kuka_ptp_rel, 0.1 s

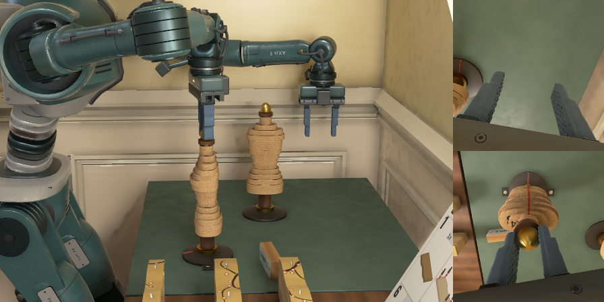R joints 106 45 -101 127 100 -84 -113, 345 -143 273, 0 0 -100, -23 97 0, 24. L joints 74 13 -54 36 -125 95 105, 639 210 181, 0 0 -100, 100 -3 0, 55. Torso joints 434. Base. Camera 330 -1601 644, 4 96 -27, 100 -4 0

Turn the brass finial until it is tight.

R: PTP_REL {A1 0.45, A2 -0.14, A3 -0.62, A4 0.05, A5 0.03, A6 0.41, A7 12.66}
R: GRIP(17.0)
L: PTP_REL {A1 -0.07, A2 0.03, A3 0.00, A4 0.03, A5 0.00, A6 -0.06, A7 0.00}
